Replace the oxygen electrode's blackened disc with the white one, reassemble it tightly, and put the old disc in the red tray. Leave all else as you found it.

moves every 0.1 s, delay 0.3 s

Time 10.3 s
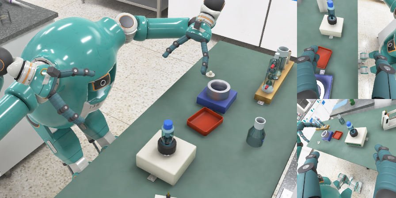C538 R456639432581556514486542410126t500425646i512574647m488574647e374669400 L531653499455567441415489551126t500575645i512426647m488426647e554665588

hold
Re505502498
Re512505495
Re517507493
Re519506493
Re521506493
Re520505494
Re522505494
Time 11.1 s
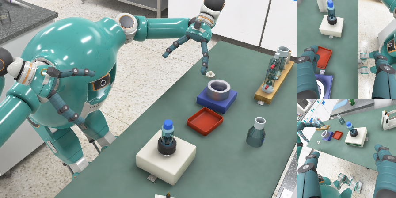C538 R456639432581556514486542410126t500425646i512574647m488574647e379671399 L531653499455567441415489551126t500575645i512426647m488426647e554665588

Re524505494
R501500501e524502495
Rt500503500i500497500m500497500e524503495
R503500499503502501500t500512500i500489500m500489500e521503496
R506500496507505501500i500488500m500488500
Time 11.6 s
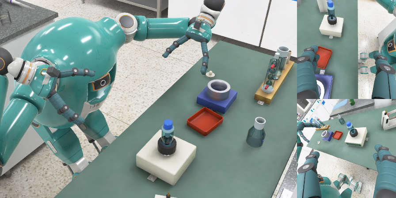C538 R456639432582556514486543411126t500425646i512574647m488574647e391674395 L531653499455567441415489551126t500575645i512426647m488426647e554665588

R510501494513509502500t500510499i500489499m500489499
R513502492519512503500t500507499i500490499m500490499
R517501490523515503500t500506500i500490500m500490500
R519501489525518503500t500506500i500495500m500495500
R520501488526519503500t500506500i500496500m500496500
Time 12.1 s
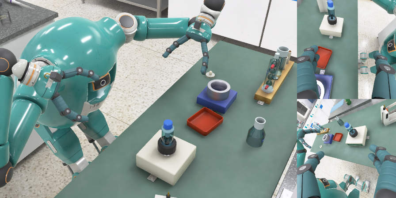C538 R460640430581557514476555420105t500438646i512560647m488560647e398675394 L531653499455567441415489551126t500575645i512426647m488426647e554665588

R520502488527518503500t500499500i500497500m500497500
R520502488527518504500t500510501i500487500m500487500
R519502488527518504500t500503500i500499500m500499500
R519501489527518503500t500510500i500493500m500493500
R520502488527518503500t500499499i500505500m500505500e500495500
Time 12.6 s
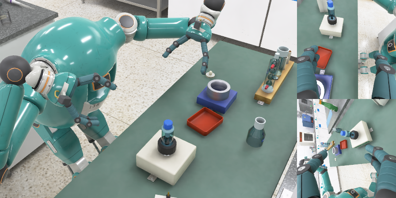C538 R471641424582555515452581466090t500444646i512551646m488551646e395675395 L531653499455567441415489551126t500575645i512426647m488426647e554665588

R520502488527518504500e501494499
R520501488527518504500t500496500
R520501488527518504500t500498500
R519502489527518504500
R519502490526518504500
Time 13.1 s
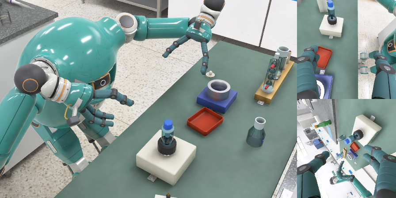C538 R481641419582555515443580521082t500450646i512548647m488548647e393672395 L531653499455567441415489551126t500575645i512426647m488426647e554665588

R520502490526518505500
R521502494525518508500
R521503499524519510500
R519503504519518511500e505462501
R516503506514515512500e516471499
